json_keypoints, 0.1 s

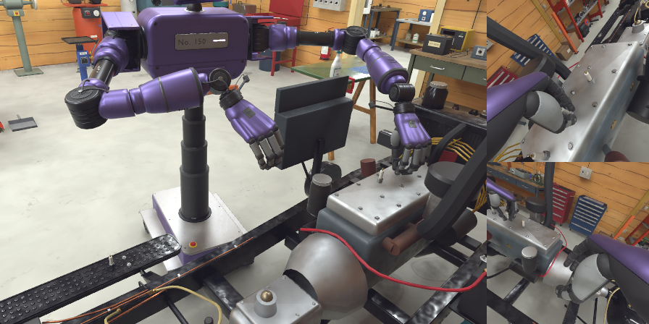R 713 34 1019, -6 30 -95, 96 28 3, 66, tips 26 36 218, 37 128 220, 7 128 219, -22 129 212, -48 132 191. L 857 642 900, -1 0 -100, -96 29 1, 9, tips 27 -64 217, 37 -99 219, 6 -101 219, -22 -95 213, -49 -99 191. Camera 1799 -674 1677, -77 43 -47, 46 88 5
{"right": {"points": [720.0, -2.4, 1133.2, 671.9, 22.4, 1017.8, 754.2, 46.0, 1020.4], "thumb": [26.3, 36.0, 217.9], "index": [36.6, 127.9, 219.7], "middle": [6.8, 127.9, 219.3], "ring": [-21.8, 128.9, 212.5], "little": [-47.7, 132.1, 191.2]}, "left": {"points": [858.0, 642.2, 1020.2, 843.2, 646.4, 900.3, 871.2, 638.0, 900.1], "thumb": [27.2, -64.3, 216.8], "index": [36.6, -98.6, 219.1], "middle": [6.4, -101.0, 218.8], "ring": [-21.7, -95.4, 212.8], "little": [-48.6, -99.1, 190.7]}}

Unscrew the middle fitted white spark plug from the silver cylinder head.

{"right": {"points": [720.0, -2.7, 1133.2, 671.9, 22.2, 1017.7, 754.7, 45.8, 1020.5], "thumb": [26.3, 35.5, 217.5], "index": [36.4, 127.1, 220.0], "middle": [6.6, 127.8, 219.6], "little": [-47.7, 132.2, 191.2]}, "left": {"points": [858.4, 641.2, 1020.9, 848.6, 642.8, 900.9, 868.4, 639.7, 900.9], "thumb": [28.4, -83.4, 210.6], "index": [35.6, -87.1, 215.2], "middle": [7.4, -95.0, 216.8], "ring": [-21.7, -95.5, 212.9], "little": [-48.5, -98.3, 190.7]}}
